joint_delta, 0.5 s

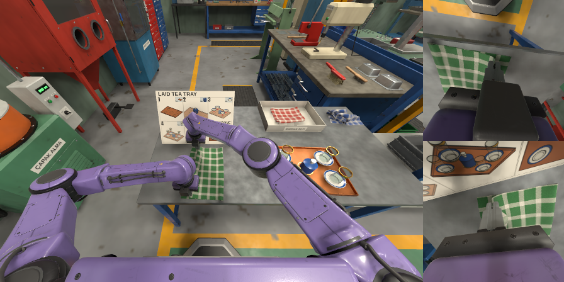R joints 87 -17 60 33 85 79 31, 610 78 844, 15 0 -99, -6 -100 -1, 2. L joints 66 44 92 126 -79 -106 -68, 356 99 845, 1 0 -100, 6 100 0, 3. Torso joints 754. Base. Head 0 50. Camera 127 0 1466, 64 0 -77, 0 -100 0

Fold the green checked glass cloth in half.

R476489495473496486497502 L470509502492465515478502
